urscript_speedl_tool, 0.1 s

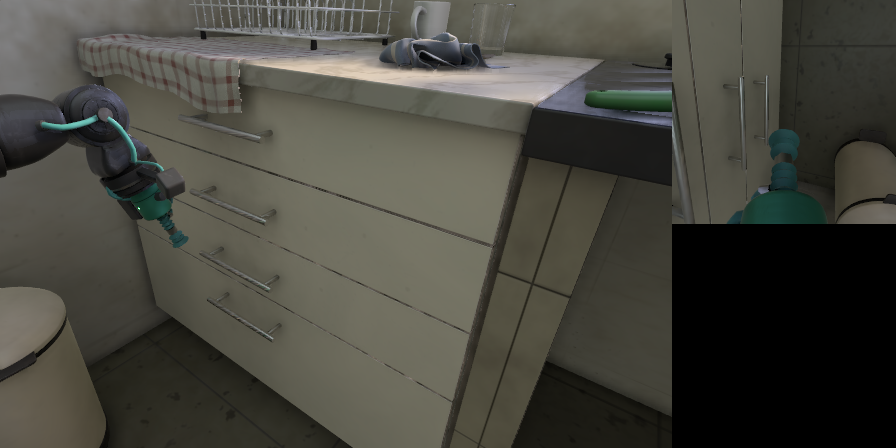R -213 294 480, 36 93 10, -34 24 -91, 40. Camera 337, 1 47 88, 100 -3 0

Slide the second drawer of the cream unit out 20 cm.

speedl(in_tool([0.065, 0.038, 0.025, 0.42, 0.41, -0.41]), a=5)
rq_move(0)
